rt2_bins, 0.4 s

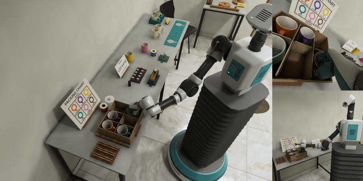R 580 -268 80, -3 5 -100, 35 -94 -6, 9, tips 17 32 125, 22 57 122, 6 55 118, -10 40 66, -21 39 60. Base. Camera 987 466 1227, -34 -59 -73, -87 48 1

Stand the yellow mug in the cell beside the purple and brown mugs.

0 127 125 168 127 127 132 208 127 126 127 129 132 130 128 134 133 128 128 128 128 128 128 128 128 128
